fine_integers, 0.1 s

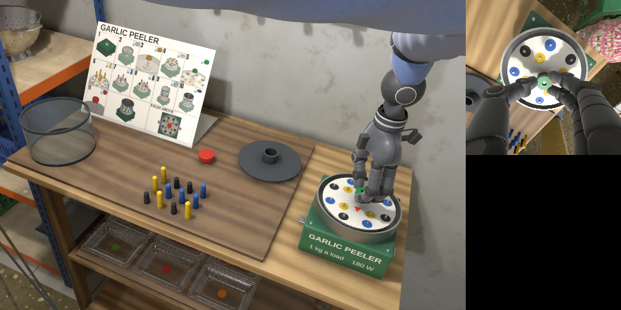R 800 -479 161, 0 0 -100, -60 -80 0, 17, tips 0 -22 176, 15 18 177, -15 18 177. Camera 114 -702 752, 57 53 -63, 72 -69 7
79964,-47923,16116,-29784,9924,-52,1709,0,-2153,17639,1517,1774,17724,-1517,1837,17711

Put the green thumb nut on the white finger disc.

79962,-48013,15840,-26862,16255,-40,240,0,-1017,17253,1517,1074,17553,-1517,983,17450
